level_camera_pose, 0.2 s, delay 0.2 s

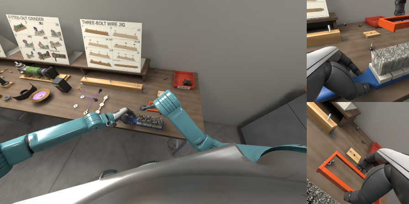R 47 470 298, 0 100 0, 18 0 98, 51, tips 15 15 124, 22 81 125, 5 82 125. L -121 570 275, 61 79 -10, -18 1 -98, 11, tips 17 -27 124, 16 -63 125, 7 -45 62. Base. Head -13 54. Camera 583, 0 81 58, 100 0 0
R512617325500600500518500598051t500500500i500500500m500500500 L470643319561579490482501402011t500500500i500500500m500500500 B500500500 E500500

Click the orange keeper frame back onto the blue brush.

R496619315500600500518500598037t505543485i499470493m500481495 L470645318560579489483500402000t502460481i507538479
